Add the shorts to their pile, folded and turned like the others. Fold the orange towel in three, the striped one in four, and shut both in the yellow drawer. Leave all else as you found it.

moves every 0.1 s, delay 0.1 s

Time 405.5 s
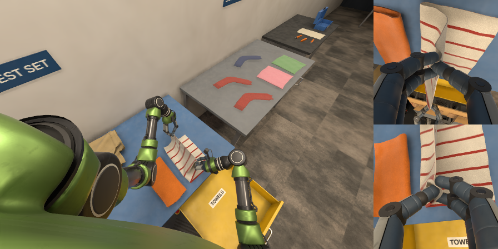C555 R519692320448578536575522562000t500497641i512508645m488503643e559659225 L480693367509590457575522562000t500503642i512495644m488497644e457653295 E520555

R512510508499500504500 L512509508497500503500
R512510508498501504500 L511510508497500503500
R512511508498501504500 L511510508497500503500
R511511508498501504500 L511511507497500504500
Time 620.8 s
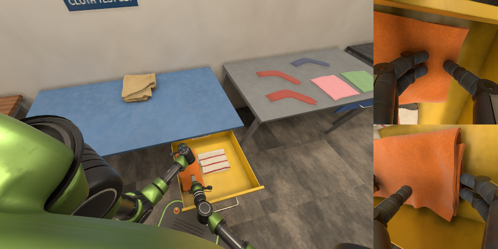C555 R511734293489590542522543412070t500456646i512543647m488543647e576655200 L492739344494599513470485594020t500519645i512482647m488482646e451659255 E520555

Ri500504500m500504500
R500500499499500500500t500494500i500506500m500506500 Li500498500
R500499499
R500495499
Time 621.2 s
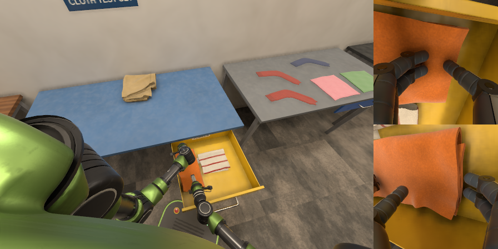C555 R511734293489590541522543412081t500450646i512548647m488548647e576655200 L492739344494599513470485594020t500519645i512482647m488482646e451659255 E520555

R500490499
R500485498
R500482498
R500479498
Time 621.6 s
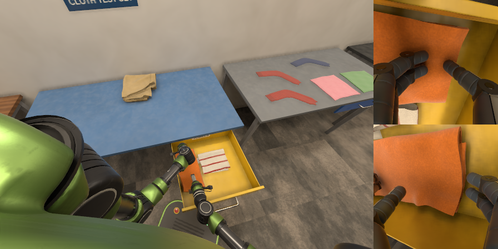C555 R511731293489591541522542412085t500448646i512550647m488550647e577654199 L492739344494599513471485594020t500519645i512482646m488482646e451659255 E520555

R500477499
R501476499 Lm500499501
R501475498 Li500499501
R502474498
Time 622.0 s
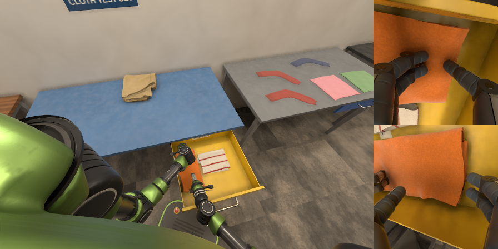C555 R511724293489591541522542412085t500448646i512550647m488550647e579653197 L492739344494599513471485594020t500519645i512482646m488482647e451659255 E520555

R503474498499500499500
R503474499
R504476499
R504477498 Li500499500
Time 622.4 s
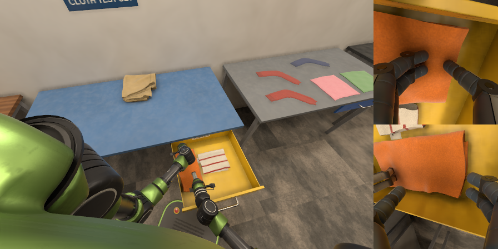C555 R512715292490591540522541412085t500448646i512550647m488550647e581652195 L492739344494599513471485594020t500519645i512482647m488482647e451659255 E520555

R504479498
R504481499
R503484499
R502490499499500500500
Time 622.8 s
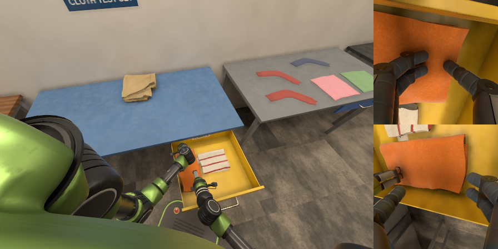C555 R513709292490591540522541412085t500448646i512550647m488550647e582651193 L492739344494599513470485594020t500519645i512482646m488482647e451659255 E520555

R501495499 Lm500499500
hold
hold
hold
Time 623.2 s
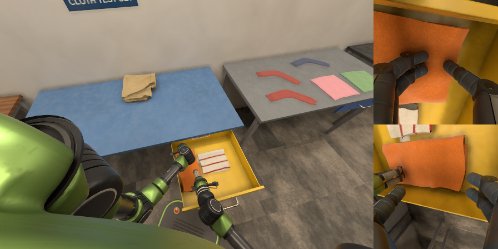C555 R514707292490591539522541411085t500448646i512550647m488550647e582651192 L492739344494599513470485594020t500519645i512482646m488482646e451659255 E520555

R502498498500502500500 L500496499t500501500i500498501m500498501
R504496497499504501500t500506500i500496500m500495500 L500492499t500502500i500497501m500496501
R506494495499505502500t500503500i500497500m500497500 L500488499i500496501
R507494494498506502500t500507500i500494500m500494500 L500485498t500503500i500495500m500495500
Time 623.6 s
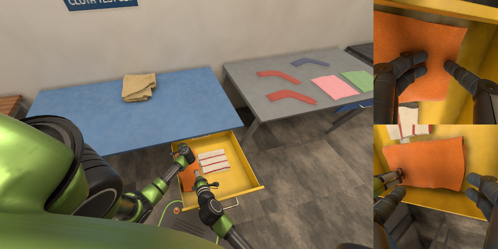C555 R515706291490592539519540410079t500452646i512548647m488548647e583651192 L492737344494599513471485594024t500520645i512480647m488480647e451659254 E520555

R508493493498507502500t500517498i500486499m500486499 L500483497i500498500m500498500
R509493493498508502500t500503500i500498500m500497500 L500482497t500503500i500499499m500499499
R510493493497509502500t500498500i500501500m500501500 L500481496
R510493492497509502500t500494500i500503500m500504500 L500480495t500502500i500499500m500499500
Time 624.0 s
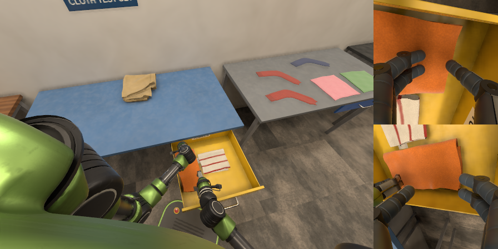C555 R518704289491592537510538408067t500458646i512542647m488542647e584650190 L492732343494599514471485594029t500523646i512478647m488478646e450659253 E520555

R511492492497510503500i500501500 L500479494
R511492491497510503500t500501500m500499500 L500479493499500499500t500502500i500497500m500497500
R512492491497511503500t500505500i500497500m500496500 L500478492i500498500m500498500
R512493490497511503500t500502500m500497500 L500477492t500503500i500497500m500497500
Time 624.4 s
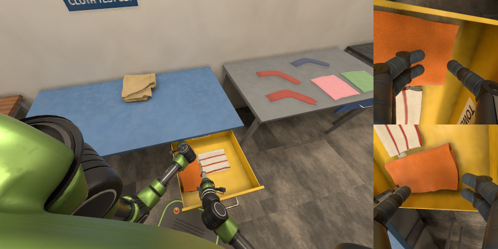C555 R522701286492593535498535406069t500457645i512543647m488542646e586649189 L492725341495599513470486595033t500525646i512476647m488476647e448658250 E520555

R513493489496511503500t500507500i500494500m500494500 L499477492500501499500t500502500
R513494489496511503500t500501500i500497500m500498500 L498476493t500502500i500497500m500497500
R513494489496512503500t500505500i500496500m500496500 L496476495i500498500m500498500
R513495488496512503500t500501500i500499500m500499500 L495474497499500500500t500502500i500498500m500498500
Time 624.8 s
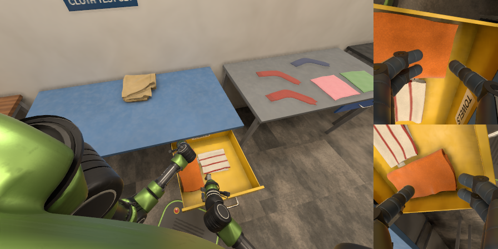C555 R526699283492594532485531406060t500461645i512539647m488538647e588647187 L492717339496599513471486595038t500528646i512473647m488473647e446658248 E520555

R514496488496513503500t500500501i500499500 L493474499
R514496488496513503500t500501500 L492473499499499500500t500503500i500498500m500498500
R515497488496513503500t500501500i500498500m500499500 L491473500499499500500m500498500
R515498487496513503500t500502500i500497500m500497500 L489472500t500503500i500497500m500497500
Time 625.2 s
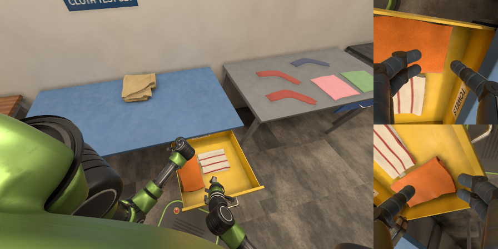C555 R531698279493596529471525408058t500463646i512538647m488537647e590646186 L489709339496599512471487595042t500530646i512471647m488471647e445658247 E520555

R516500486497512503500t500506499i500495500m500495500 L488472500499499499500
R516501485497512503500t500503500i500497500m500497500 L486472500t500502500i500497500m500497500
R516501485497512502500t500506499i500495499m500495499 L486474500499499500500m500498500
R517501484497513502500t500512497i500490498m500490498 L485476500498500500500t500502500i500498500m500498500
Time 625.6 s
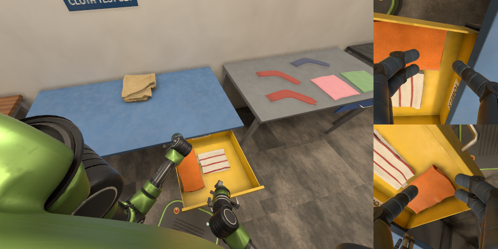C555 R536698275494596526457521412049t500467645i512533647m488534646e592644183 L486700339496599511470488595047t500532646i512469647m488469647e445658245 E520555

R517501484497513502500t500502500i500498500m500498500 L484478501
R518502483497513502500 L484480501499499500500t500503500i500498500m500498500
R518503483497513502500t500495502i500502501m500502501 L483482501499498500500t500502500m500498500
R518503483497512502500t500499501 L483483501499497500500t500503500i500497500m500497500
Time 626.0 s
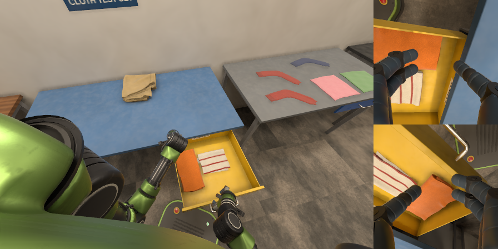C555 R542699269495597523444517419044t500470645i512530646m488531646e594641179 L480693340497599509469490594051t500535646i512467647m488467647e446658245 E520555

R517504483497512502500t500504500i500496500m500497500 L482483502499497500500
R516504484497512502500t500502500i500497500 L481484503500497500500t500502500i500497500m500497500
R515505484497512502500t500508498i500494499m500494499 L481484503
R514505485497512502500t500501500i500498500m500498500 L480485504500498500500t500502500i500497500m500497500
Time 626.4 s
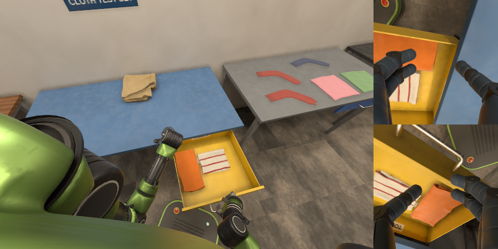C555 R548700264495598521434513426038t500473645i512527646m488528646e596638176 L475688340497600509466491594056t500537646i512464647m488464647e447658244 E520555

R513505486497512502500t500505499i500496500m500497500 L479486504499497500500t500502500m500498500
R512505487497512502500t500499501i500499501 L479487505t500503500i500497500m500498500
R510505488497511501500t500505499i500497499m500497499 L478487505499497500500i500498500m500498500
R509506489498511501500t500500501i500499500m500498501 L478488506t500503500i500498500m500497500
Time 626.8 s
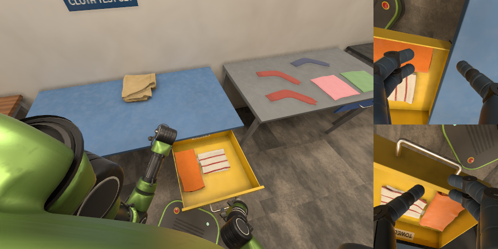C555 R552702260495598518424509436032t500476645i512524647m488525646e595636173 L468684342497600508463492593060t500539646i512462647m488462647e448658245 E520555

R508508490498509501500t500505499i500495499m500496500 L478489506500497500500m500498500
R507510491499507501500t500499501i500499501m500499501 L478490506t500502500i500498500m500497500
R506512491499506501500 L478491506500498500500i500498500m500498500
R505514492500506501500 L478491506500498500500t500502500i500497500m500497500
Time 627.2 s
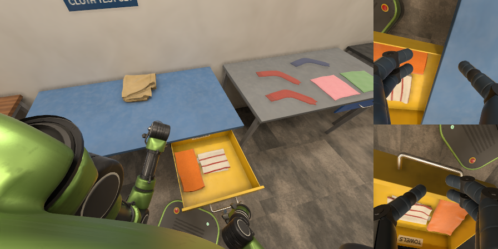C555 R554705257496598517418507443028t500477645i512522647m488523647e596636171 L461680344497600507461492592065t500541646i512460647m488459647e450658246 E520555

R505517493500505501500i500501500 L478493506499498500500t500502500m500498500
R504518493500505501500 L479493506499498500500t500502500i500498500m500498500
R504519494499505501500 L480494506499498500500
R503519494 L481495506500498500500t500501500i500499500
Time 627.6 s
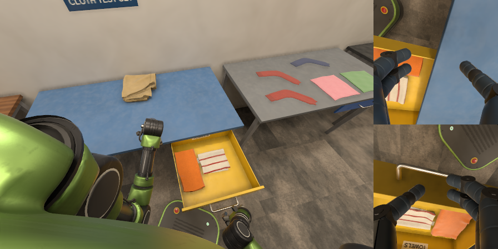C555 R556711255496598517415505448029t500476646i512523647m488523647e596635171 L454678346497600506459493591069t500543646i512458647m488458647e451658249 E520555

R503518495500504501500 L481496506500498500500
R502517496500504500500 L482497505
R502516496500504500500 L484498505500499500500
R501514497500503500500 L485498504500499500500
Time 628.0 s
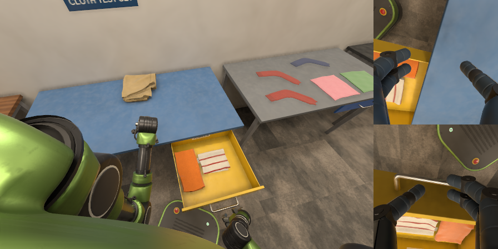C555 R557717253496598517413505452029t500476646i512523647m488523647e595636172 L448677348497600506457493590069t500544646i512458647m488457647e452659250 E520555

R501510498 L489499503
R500505499 L494499501500499500500
R500502499500501500500
hold
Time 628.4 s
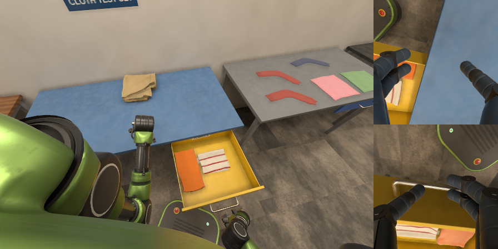C555 R557719253496598517412505453029t500476646i512523647m488523647e595636172 L446677348497600506456493590069t500544646i512458647m488457647e452659251 E520555

hold
hold
R499503500
R499507500
R499511500
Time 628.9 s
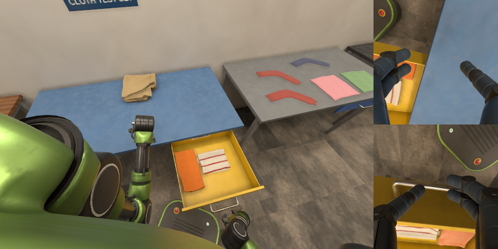C555 R557720253496598517412505453029t500476646i512523647m488523647e595637173 L446677348497600506456493590069t500544646i512458647m488457647e452659251 E520555

R500513500
R500515500
R499516501
R499518501
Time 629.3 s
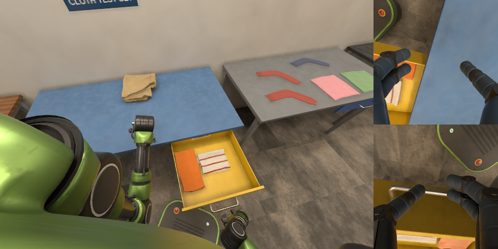C555 R557725253496598517412505453029t500476646i512523647m488523647e594638173 L446677348497600506456493590069t500544646i512458647m488457647e452659251 E520555

R499518501499500501500
R499519502
R499518502
R499517503
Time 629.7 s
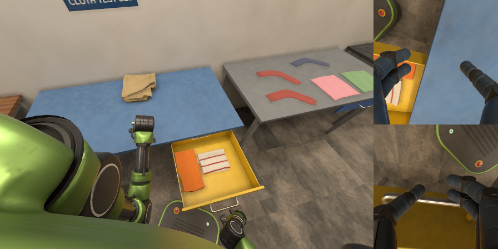C555 R557731254495599516412503453029t500476646i512523647m488523647e591640174 L446677348497600506456493590069t500544646i512458647m488457647e452659251 E520555

R499516504
R498516506
R498514507
R498512506
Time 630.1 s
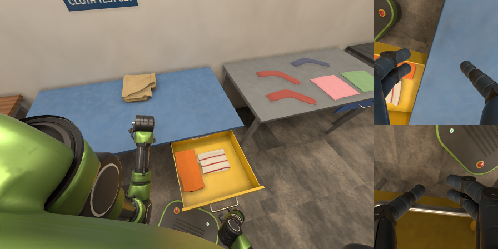C555 R556736255495599516412503453029t500476646i512523647m488523647e587642175 L446677348497600506456493590069t500544646i512458647m488457647e452659251 E520555

R498510506
hold
hold
hold
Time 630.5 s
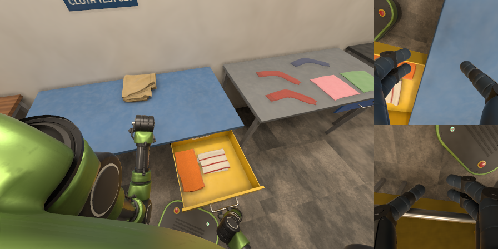C555 R556739257495599516412503453029t500476646i512523647m488523647e585643176 L446677348497600506456493590069t500544646i512458647m488457647e452659251 E520555

hold
R499500500
R499500502
R498500505
R498500507
R498500508t500499500
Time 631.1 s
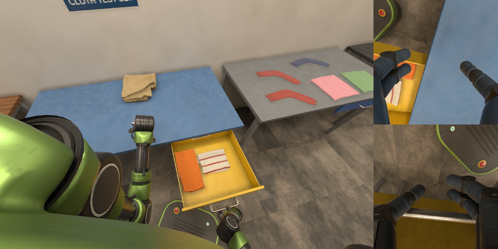C555 R556739258495599516411503454029t500477646i512523647m488523647e584644177 L446677348497600506456493590069t500544646i512458647m488457647e452659251 E520555

R498500509500499499500
R498500508
R497500508
R497500508
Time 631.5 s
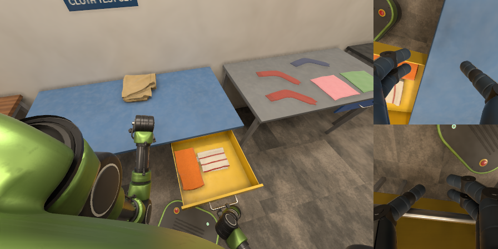C555 R555739260496599516412504453029t500477645i512523647m488523647e582645178 L446677349497600506456493590069t500544646i512458647m488457647e452659251 E520555

R497500508t500498500
R498500508
R498500508501500500500
R498500508
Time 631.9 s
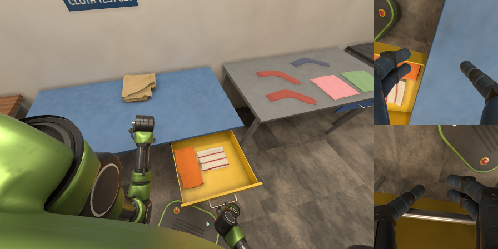C555 R555739263496599517412504453030t500476645i512523647m488523647e580646179 L446677349497600506456493590069t500544646i512458647m488457647e452659251 E520555

hold
R499500504
hold
hold
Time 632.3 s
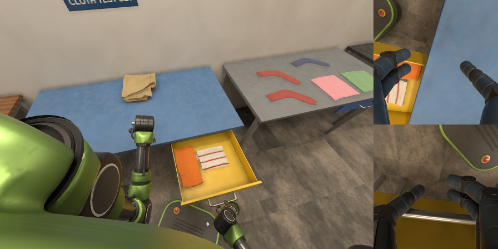C555 R554739264496598518412505453030t500476645i512523647m488523647e580647180 L446677348497600506456493590069t500544646i512458647m488457647e452659251 E520555

hold
R498500505t500498501
R497500509
R496500514
R496500516
R495500517
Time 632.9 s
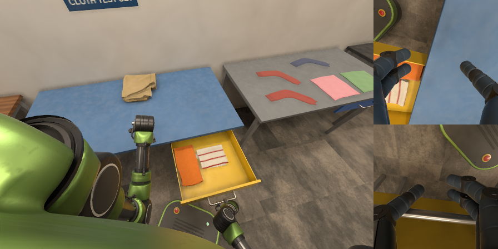C555 R554739267496598518412505454031t500475646i512523647m488523647e577648181 L446677349497600506456493590069t500544646i512458647m488457647e452659252 E520555

R495500519
R494500520t500499500
R494500521t500500499
R494500523
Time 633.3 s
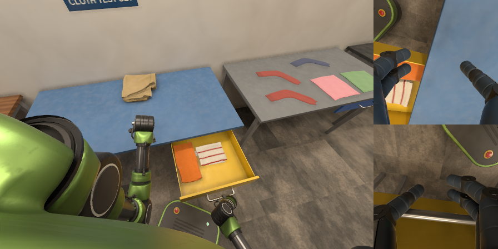C555 R552739273496598518412505454031t500475646i512523647m488523647e574651185 L446677348497600506456493590069t500544646i512458647m488457647e452659251 E520555

R494500524
R493499525t500500501
R493499526t500500501
R493499527
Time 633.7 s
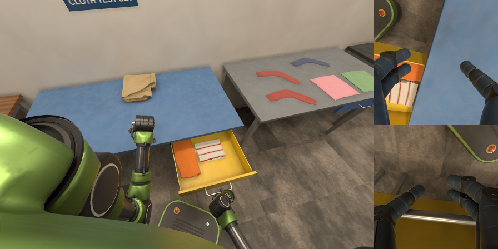C555 R550740280496598518412505454030t500475645i512523647m488523647e570653190 L446677349497600506456493590069t500544646i512458647m488457647e452659251 E520555

R493500528
R492500528
R492500528501499500500
R492500529
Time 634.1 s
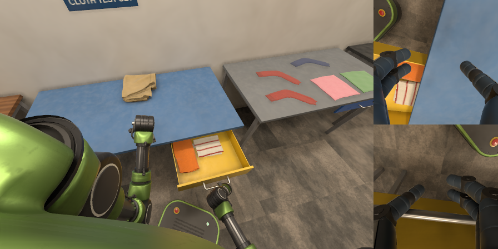C555 R548740289496598518412505454030t500476646i512523647m488523647e566656197 L446677348497600506456493590069t500544646i512458647m488457647e452659251 E520555

R492500530
R492499530
R492499530
R492499530
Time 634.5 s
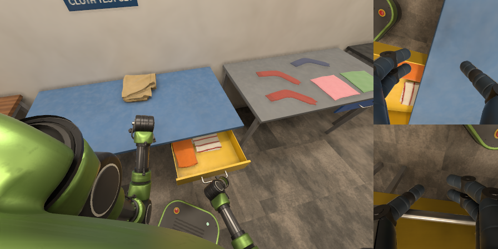C555 R546740298496598518412505453030t500476646i512523647m488523647e562658205 L446677348497600506456493590069t500544646i512458647m488457647e452659251 E520555

R491499530
R491500530500499501500t500500499
R491499529
R492499529t500501499
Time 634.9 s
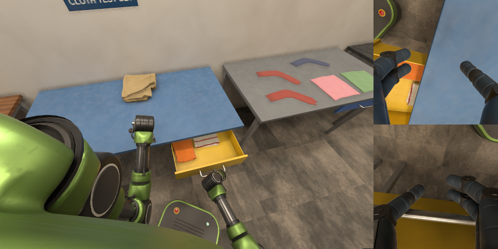C555 R543740307496598518412505453030t500476645i512523647m488523647e559659213 L446677348497600506456493590069t500544646i512458647m488457647e452659251 E520555

R492499529
R492499529t500501500
R492499528501500500500
R493499527
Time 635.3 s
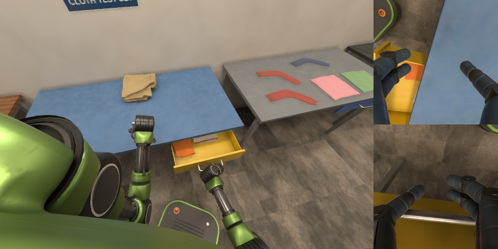C555 R541740316495598518412504453030t500476645i512523647m488523647e556659222 L446677348497600506456493590069t500544646i512458647m488457647e452659251 E520555

R493499526
R493499526t500500501
R493499525
R493499524
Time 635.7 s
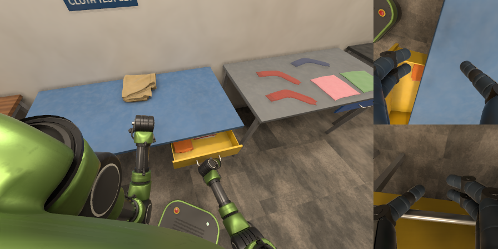C555 R539740325495598519412505454030t500476645i512523647m488523647e553658230 L446677348497600506456493590069t500544646i512458647m488457647e452659251 E520555

R493500523
R494500522
R494499521
R495499519
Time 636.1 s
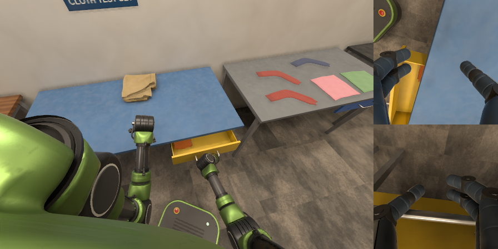C555 R537740332495598519412505454030t500476646i512523647m488523647e550657237 L446677348497600506456493590069t500544646i512458647m488457647e452659251 E520555

R495499517
R495499516
R496499514t500500499
R497499510
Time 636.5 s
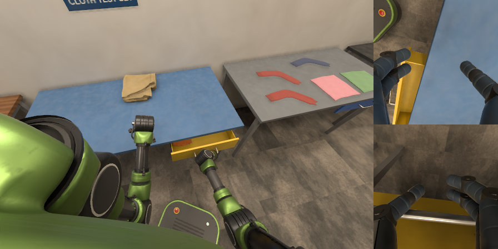C555 R535740337495598519412505454030t500476646i512523647m488523647e549655243 L446677348497600506456493590069t500544646i512458647m488457647e452659251 E520555

hold
hold
hold
hold
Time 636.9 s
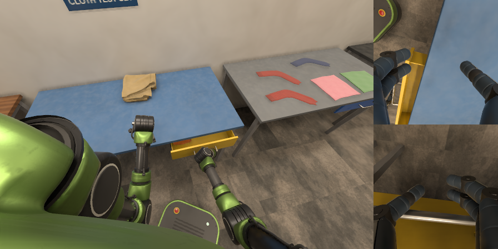C555 R535740339495598519412505453030t500476645i512523647m488523647e548655244 L446677348497600506456493590069t500544646i512458647m488457647e453659251 E520555

R500499501501499500500
R500498503502499500500
R499498505503499500500t500499501
R499498506
R498499507502500500500
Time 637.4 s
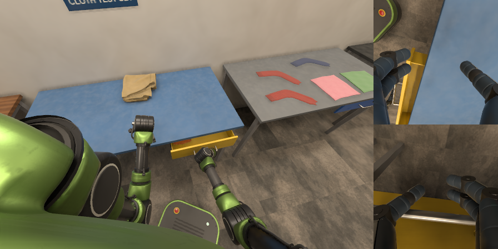C555 R535740341495598521412505453030t500476646i512523647m488523647e548655244 L446677348497600506456493590069t500544646i512458647m488457647e452659251 E520555

R498499507502500501500
R498499507502500501500
R498498507
R498498507502500500500
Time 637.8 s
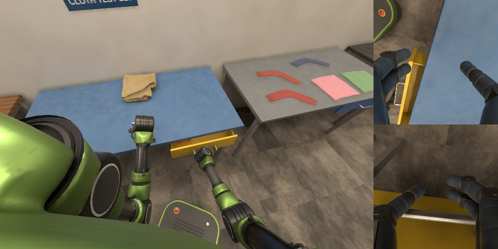C555 R534740343494597523412505454030t500476646i512523647m488523647e548654246 L446677348497600506456493590069t500544646i512458647m488457647e453659251 E520555

R498499508502499500500
R498499508502499500500
R499499508502499500500
R499498507502500500500
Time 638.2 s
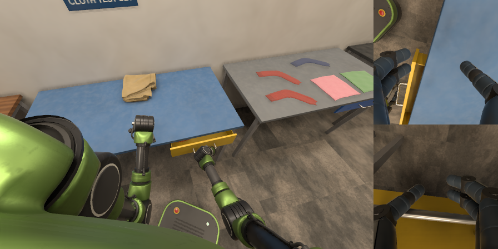C555 R533740346493597525412506453030t500476646i512523647m488523647e547654248 L446677348497600506456493590069t500544646i512458647m488457647e452659251 E520555

R499498507502500500500
R498498507502500501500t500500499
R498498508502500501500
R498498508502499501500
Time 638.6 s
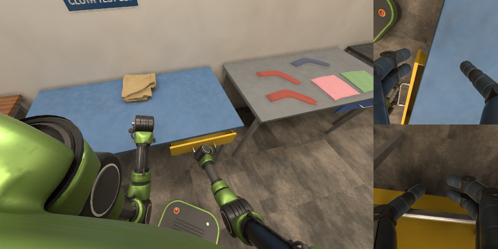C555 R533740348493596527412506454029t500477645i512523647m488523647e547653249 L446677348497600506456493590069t500544646i512458647m488457647e453659251 E520555

R498499508502499500500
R498499507502499500500
R498499507502500500500
R498498507502500500500t500498501
